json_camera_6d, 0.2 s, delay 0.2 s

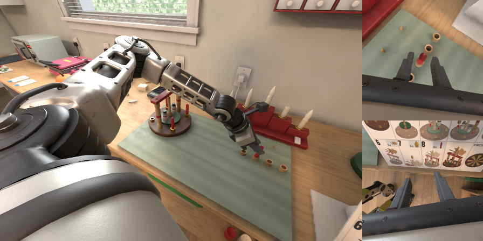R 467 255 60, 12 34 93, 97 16 -18, 44. L 268 90 483, 70 60 39, -14 65 -75, 34. Base. Head 49 41. Camera 1327, 0 -76 -65
{"right": {"position": [0.467, 0.255, 0.060], "rotation": [0.207, -0.927, 0.311, 0.971, 0.155, -0.184], "gripper": 0.044}, "left": {"position": [0.268, 0.090, 0.483], "rotation": [0.702, -0.468, -0.536, -0.141, 0.647, -0.750], "gripper": 0.034}, "base": [0.000, 0.000, 0.000], "head": [0.851, 0.710]}

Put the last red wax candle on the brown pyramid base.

{"right": {"position": [0.466, 0.255, 0.060], "rotation": [0.207, -0.928, 0.311, 0.971, 0.155, -0.183], "gripper": 0.044}, "left": {"position": [0.283, 0.103, 0.491], "rotation": [0.701, -0.470, -0.536, -0.139, 0.647, -0.749], "gripper": 0.034}, "base": [0.000, 0.000, 0.000], "head": [0.848, 0.710]}
